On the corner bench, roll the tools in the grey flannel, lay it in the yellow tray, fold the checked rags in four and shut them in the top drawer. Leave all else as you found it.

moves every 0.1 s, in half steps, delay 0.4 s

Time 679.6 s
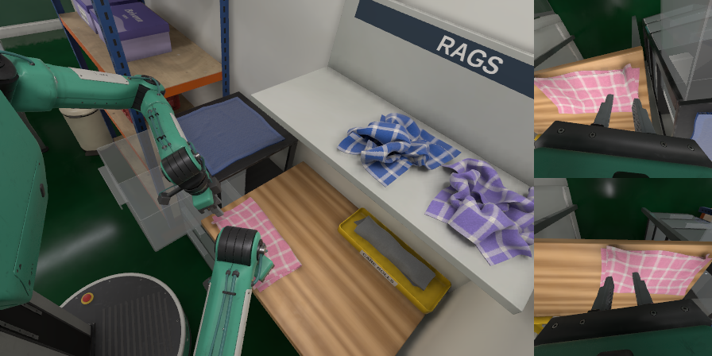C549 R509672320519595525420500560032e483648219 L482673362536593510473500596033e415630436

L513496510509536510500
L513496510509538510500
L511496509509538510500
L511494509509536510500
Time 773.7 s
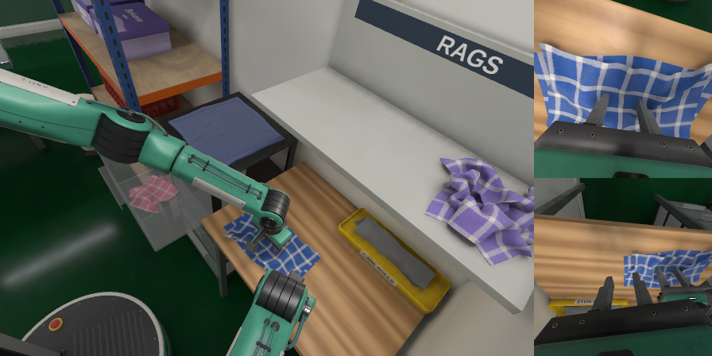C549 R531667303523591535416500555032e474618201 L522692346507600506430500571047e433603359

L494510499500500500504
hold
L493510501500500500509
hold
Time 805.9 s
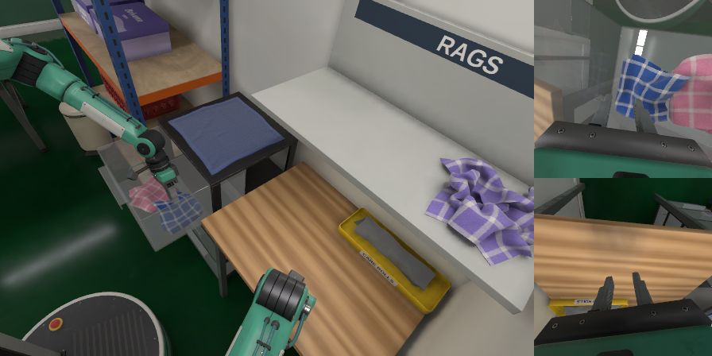C549 R531667303523591535416500555032e474618201 L439699387527591469441541569037e345604425

hold
hold
L495496504501492503500
L492494511501482503500
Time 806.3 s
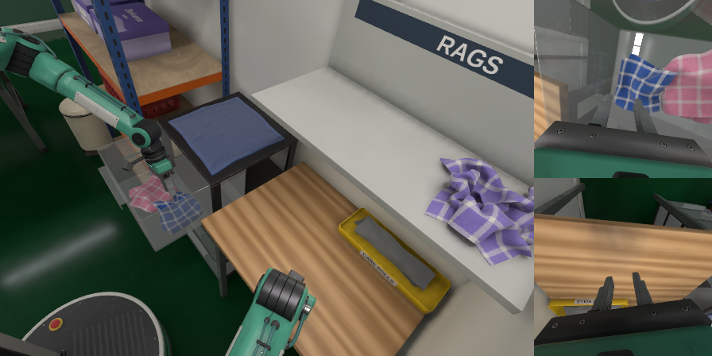C549 R531667303523591535416500555032e474618201 L437693389526592470440539570037e342599427

L487492520502472505500
L485492524502468505500
L484490525502466505500
L484492525500464504503
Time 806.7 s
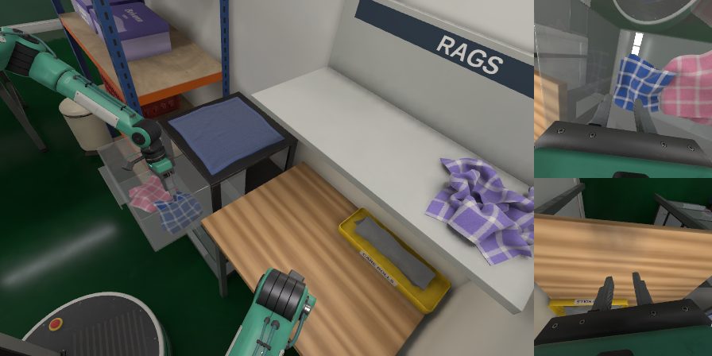C549 R531667303523591535416500555032e474618201 L436692390526592471437539567037e342599427

L484490525500464504500e485486506
L484490525502464505500
L484490525502464505500
L484492525502464505500
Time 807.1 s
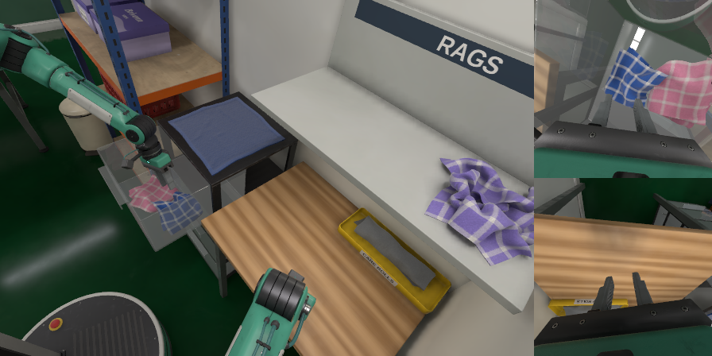C549 R531667303523591535416500555032e474618201 L433691395528593478422535551037e338597428

L484496525502464505500
L482498524501464507503
L484500525500464504500
L485502524500466504500
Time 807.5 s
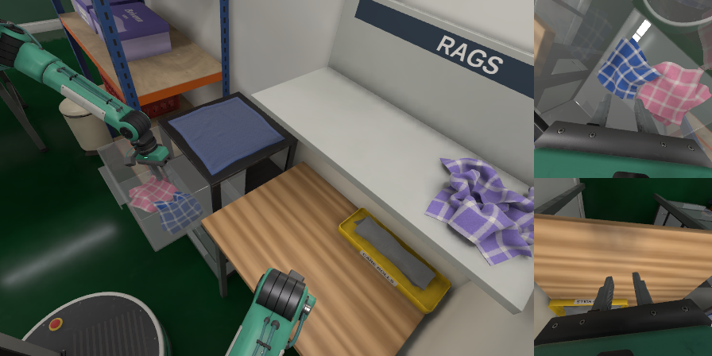C549 R531667303523591535416500555032e474618201 L430689401529595486410532529040e334595428

L485506524502466505500
L486508522501464507500
L485512519501464507500
L487514520502464505503
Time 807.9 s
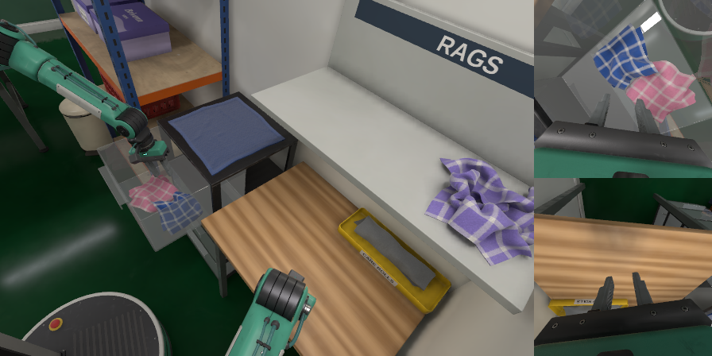C549 R531667303523591535416500555032e474618201 L427690407528596494404529504043e331594428

L486518522502464505500
L484520521502464505500
L487520520502466505500e507512495
L488522518502466505500
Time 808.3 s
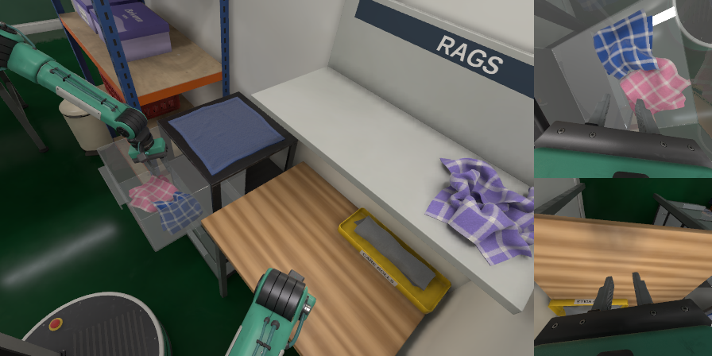C549 R531667303523591535416500555032e474618201 L424692411524597501405524480043e330595428

L488522518502464505500
L485522519502466505500
L488516514500472504500
L492510510501480503500
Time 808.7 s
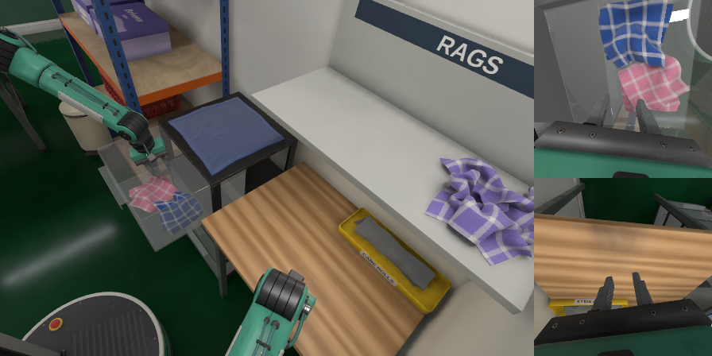C549 R531667303523591535416500555032e474618201 L422696416520598507412520456046e330597426

L497504505
L497500501
L498498499500500500500
hold
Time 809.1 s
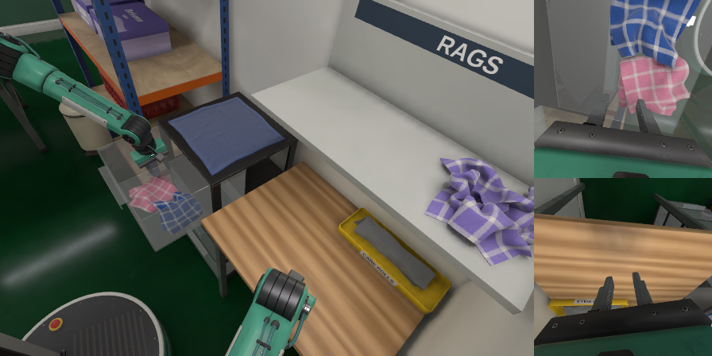C549 R531667303523591535416500555032e474618201 L419701420514598510423518439046e331601425

L498500499
L501512498499500502500
L501526498498500504500
L501540498495500504500
L502548501494500506500
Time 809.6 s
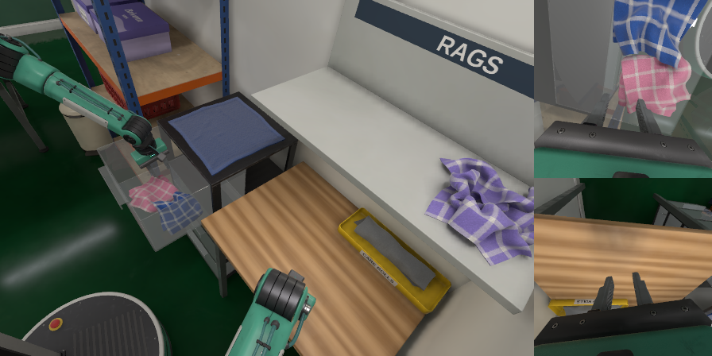C549 R531667303523591535416500555032e474618201 L419701420513598511426517436046e331601424

L502552501493500508500
L502552501493500508500e537530486
L504552502493500508500
L505550503493500508500
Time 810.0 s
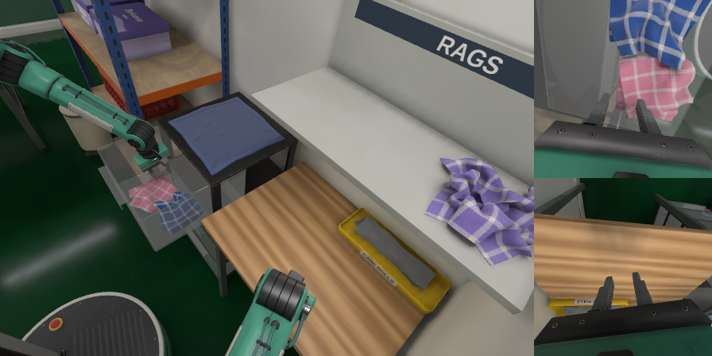C549 R531667303523591535416500555032e474618201 L419708421511599509425514435046e333605423

L504540502496500507500
L502526501498500504500
L500512500
L498502499500500500500
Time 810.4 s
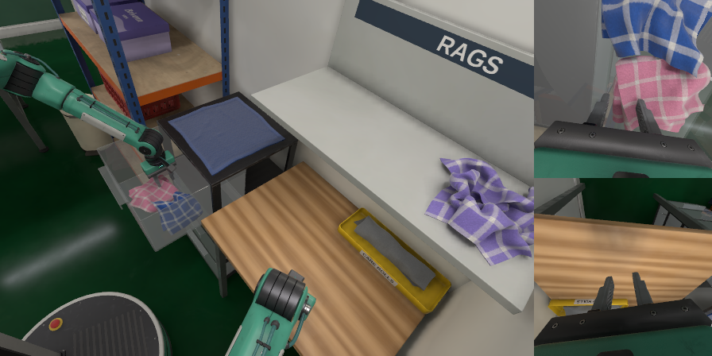C549 R531667303523591535416500555032e474618201 L420720421505600504425506435046e340611420

hold
hold
L500506500
L498514499
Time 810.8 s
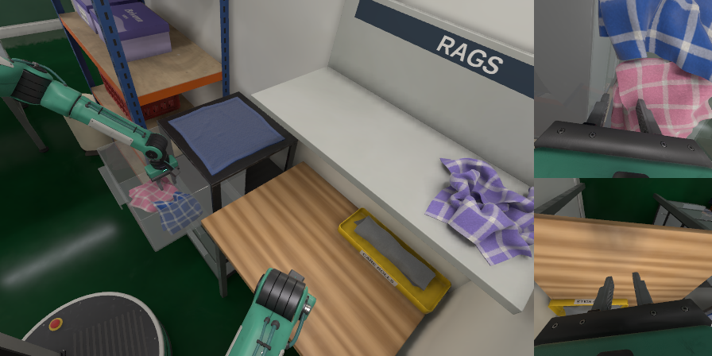C549 R531667303523591535416500555032e474618201 L421725422502600502424503435046e344615417

L498512499
hold
hold
hold
L496508498501500498493
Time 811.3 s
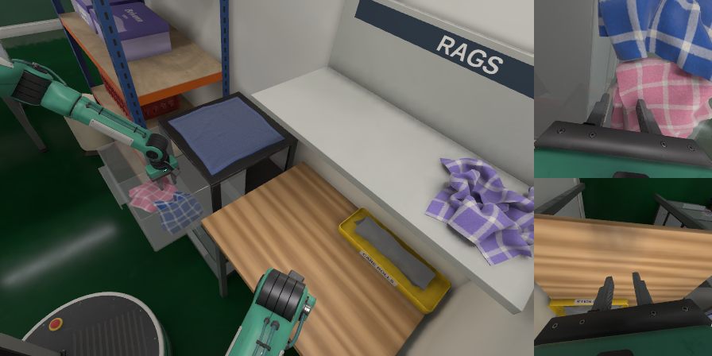C549 R531667303523591535416500555032e474618201 L421725422502600502424502435046e345615417

L495504497501500498485
L493504496
L494504494504500497492
hold
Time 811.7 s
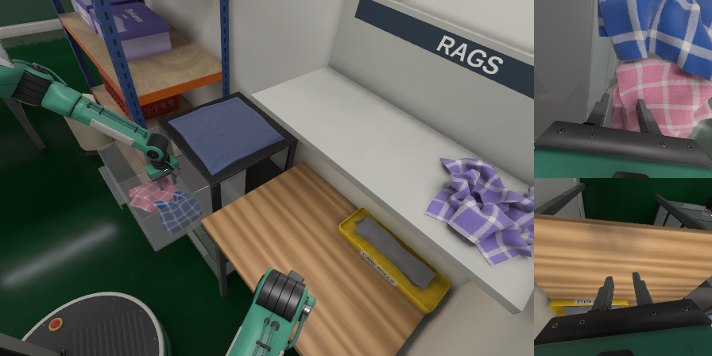C549 R531667303523591535416500555032e474618201 L421725422501600501424502435046e345615417

L496504495501500498492
L493504496
L495502497500500500492
L495502497500500500492
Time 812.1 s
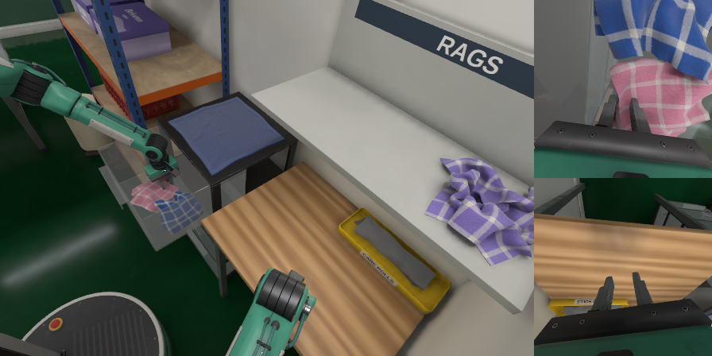C549 R531667303523591535416500555032e474618201 L420725421502600501424502435023e344615417

L496502495
L496498495
L497496496
hold
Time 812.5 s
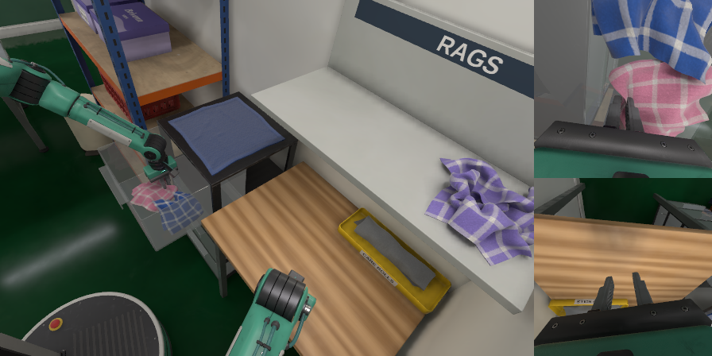C549 R531667303523591535416500555032e474618201 L420725421502600502424503435009e343615417

L498498499500500500495
hold
hold
hold
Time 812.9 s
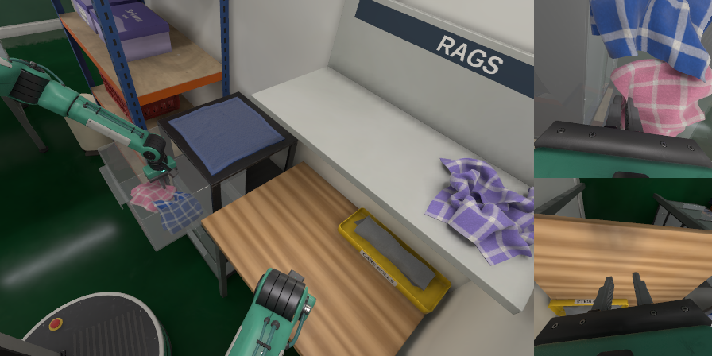C549 R531667303523591535416500555032e474618201 L419725420502600502424503435008e343615417

L493496501
L487488502
L480478503
L479470500
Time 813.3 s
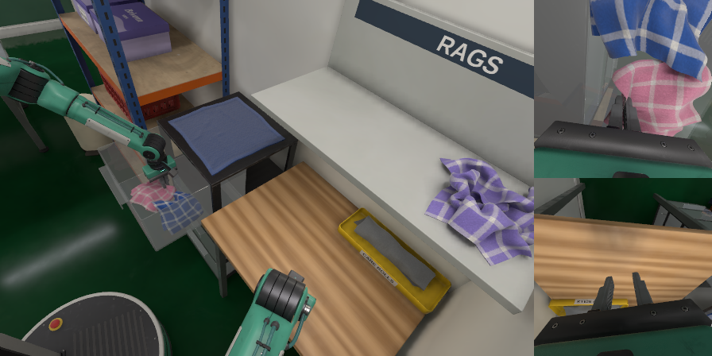C549 R531667303523591535416500555032e474618201 L419724420502600502424503435003e343614417

L477466501
L478466499
L478466499e482472515
L479468497e485472515
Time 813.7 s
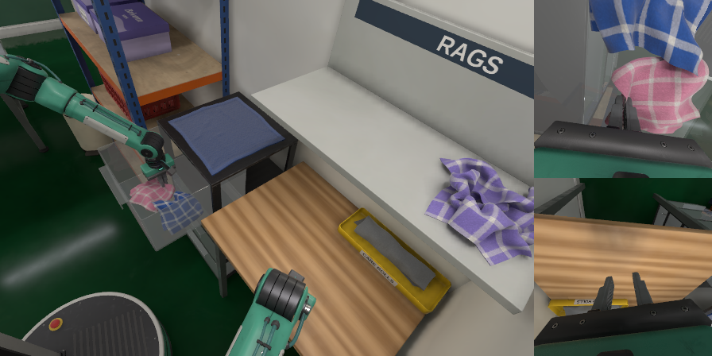C549 R531668303523591535416500555032e474618201 L418723421502600502424503435003e340613418

L483474498
L488482498
L494490499
hold
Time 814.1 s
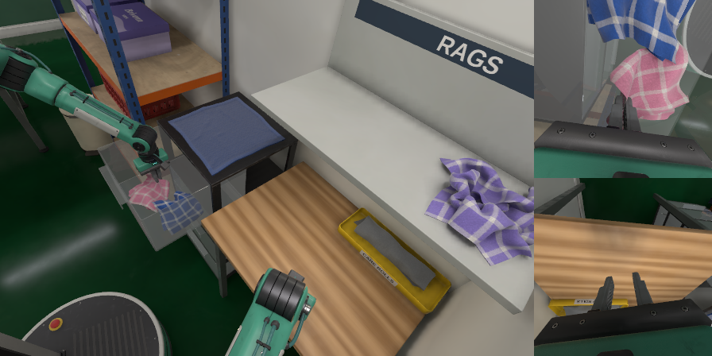C549 R531667303523591535416500555032e474618201 L413715421502600502424503435003e335607422

hold
hold
L495488502
L487478507
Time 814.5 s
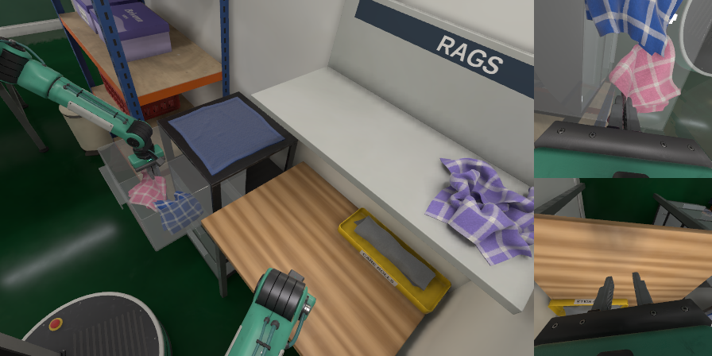C549 R531667303523591535416500555032e474618201 L410711421502600502424503435003e332603423

L483468511
L480462512
L482458513
L484458509
L488456505499500502500
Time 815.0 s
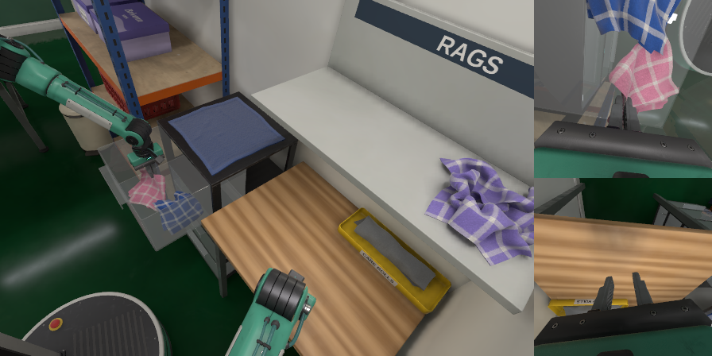C549 R531667303523591535416500555032e474618201 L409709422502600502424503435003e331602424

L492452502
L496450500498500504500
L496452498
L496452498
